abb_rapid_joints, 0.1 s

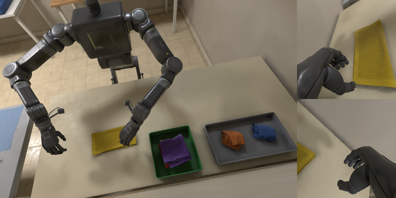R joints 71 59 -77 95 57 -47 34, 571 -303 138, 11 2 -99, 98 18 12, 47, tips 15 16 124, 21 78 125, 4 78 125, -13 78 121, -28 80 109. L joints 66 26 -68 74 77 -56 -18, 571 53 96, 1 -3 -100, -53 85 -3, 49, tips 15 -15 124, 21 -79 125, 4 -78 125, -12 -79 122, -28 -81 109. Torso joints 325. Base. Camera 824 210 910, -50 -2 -87, 14 99 -10
T_ROB_R: MoveAbsJ [70.5,59.4,-76.9,94.9,56.7,-47.3,33.6], vmax, fine, tool0;
T_ROB_R: g_MoveTo 46.5;
T_ROB_R: Set_thumb [15.0,16.0,124.1];
T_ROB_R: Set_index [21.0,77.6,125.4];
T_ROB_R: Set_middle [3.8,77.5,125.1];
T_ROB_R: Set_ring [-12.8,78.1,121.5];
T_ROB_R: Set_little [-28.0,79.9,109.1];
T_ROB_L: MoveAbsJ [65.8,26.0,-68.1,74.3,77.0,-56.0,-18.0], vmax, fine, tool0;
T_ROB_L: g_MoveTo 48.6;
T_ROB_L: Set_thumb [15.1,-15.1,124.4];
T_ROB_L: Set_index [20.6,-78.9,125.1];
T_ROB_L: Set_middle [3.7,-78.3,125.0];
T_ROB_L: Set_ring [-12.4,-79.0,121.9];
T_ROB_L: Set_little [-27.9,-81.3,109.5];
Set_torso [324.6];
Set_base [0.0,0.0,0.0];

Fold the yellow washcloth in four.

T_ROB_R: MoveAbsJ [69.6,64.1,-76.2,97.5,58.5,-44.9,31.2], vmax, fine, tool0;
T_ROB_R: g_MoveTo 46.7;
T_ROB_R: Set_thumb [15.1,15.8,124.1];
T_ROB_R: Set_index [20.9,78.0,125.4];
T_ROB_R: Set_middle [3.9,77.4,125.0];
T_ROB_R: Set_ring [-12.8,78.3,121.5];
T_ROB_R: Set_little [-27.9,79.2,109.1];
T_ROB_L: MoveAbsJ [65.0,25.8,-66.5,72.3,83.8,-58.4,-31.1], vmax, fine, tool0;
T_ROB_L: Set_thumb [15.2,-14.8,124.4];
T_ROB_L: Set_index [20.6,-79.1,125.1];
T_ROB_L: Set_middle [3.8,-78.4,125.0];
T_ROB_L: Set_ring [-12.4,-79.2,122.0];
T_ROB_L: Set_little [-27.9,-81.5,109.5];
